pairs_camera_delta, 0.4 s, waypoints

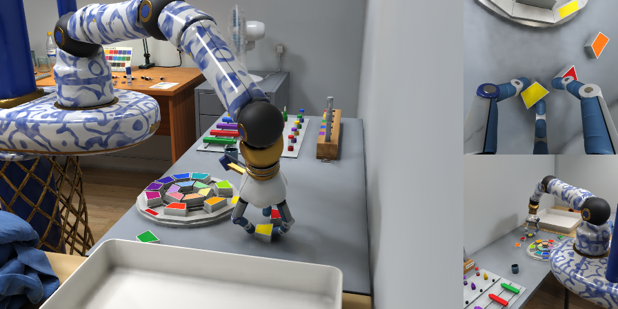R 66 134 918, 8 73 68, 94 -29 20, 41, tips 0 -29 146, 24 14 146, -25 14 146. Base. Camera 1253, -1 -94 -35

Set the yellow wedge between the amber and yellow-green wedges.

position x=+0 y=+1 z=+1 grip=-8 thumb thumb_x=+0 thumb_y=+5 thumb_z=+1 index index_x=-4 index_y=-2 index_z=+1 middle middle_x=+3 middle_y=-2 middle_z=+1 | base forward=+0 left=+0 turn_left=+0.0
